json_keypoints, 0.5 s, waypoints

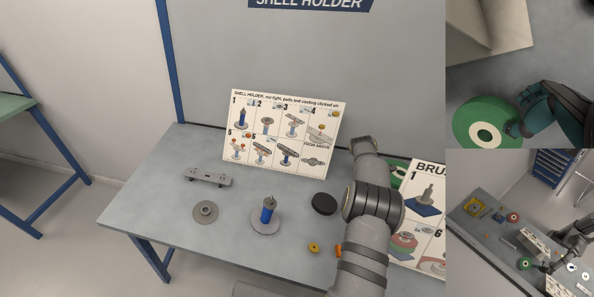R 632 -260 46, 38 -87 -31, -13 28 -95, 43, tips 13 11 104, 18 67 105, 4 68 105. Base. Head 16 43. Camera 20 181 625, 71 20 -68, 27 -96 0
{"arm": {"points": [586.2, -155.9, 83.0, 635.9, -269.4, 75.7, 627.9, -251.4, 15.5], "thumb": [12.8, 11.5, 104.0], "index": [17.6, 67.4, 105.4], "middle": [3.7, 67.5, 105.0]}, "base": [0.0, 0.0, 0.000], "head": [0.272, 0.747]}

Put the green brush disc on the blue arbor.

{"arm": {"points": [597.6, -182.3, 82.4, 647.5, -295.7, 75.4, 639.5, -277.7, 14.9], "thumb": [13.0, 11.2, 104.1], "index": [17.6, 68.0, 105.4], "middle": [3.6, 67.3, 104.9]}, "base": [0.0, 0.1, 0.000], "head": [0.269, 0.747]}
